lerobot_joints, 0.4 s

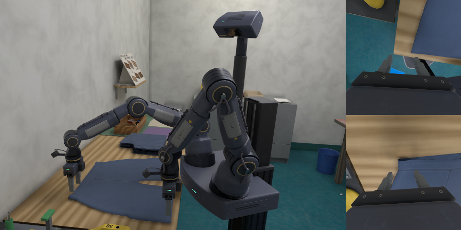R joints -8 71 -17 44 -5 66 27, 664 -180 71, 0 0 -100, -39 -92 0, 60. L joints -10 29 4 131 -43 33 32, 327 147 103, 0 0 -100, -34 -94 0, 60. Torso joints 553. Base. Camera 634 986 716, -33 -90 -26, -94 34 4
{"right_j1.pos": -7.6, "right_j2.pos": 71.0, "right_j3.pos": -16.6, "right_j4.pos": 44.3, "right_j5.pos": -4.9, "right_j6.pos": 66.1, "right_j7.pos": 27.0, "right_grip.pos": 55, "left_j1.pos": -9.6, "left_j2.pos": 29.1, "left_j3.pos": 3.7, "left_j4.pos": 130.7, "left_j5.pos": -43.0, "left_j6.pos": 32.6, "left_j7.pos": 32.0, "left_grip.pos": 55, "t1.pos": 552.7, "forward.pos": 0.0, "left.pos": 0.0, "turn_left.pos": 0.0}

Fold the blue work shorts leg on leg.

{"right_j1.pos": -7.0, "right_j2.pos": 72.3, "right_j3.pos": -16.5, "right_j4.pos": 42.9, "right_j5.pos": -4.9, "right_j6.pos": 66.1, "right_j7.pos": 26.7, "right_grip.pos": 49, "left_j1.pos": -18.3, "left_j2.pos": 39.5, "left_j3.pos": -0.1, "left_j4.pos": 129.8, "left_j5.pos": -49.0, "left_j6.pos": 25.2, "left_j7.pos": 43.2, "left_grip.pos": 49, "t1.pos": 552.7, "forward.pos": 0.3, "left.pos": 0.0, "turn_left.pos": 0.0}
